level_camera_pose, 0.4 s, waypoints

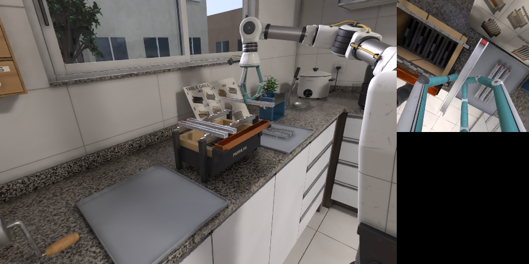R 211 209 909, -2 100 -2, 71 2 70, 13, tips 0 -19 199, 5 8 196, -5 8 196. Base. Camera 421, -2 35 94, 100 7 0
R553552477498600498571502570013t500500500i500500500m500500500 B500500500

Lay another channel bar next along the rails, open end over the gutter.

R521549447497600496571505570000t500518495i490489495m510489495
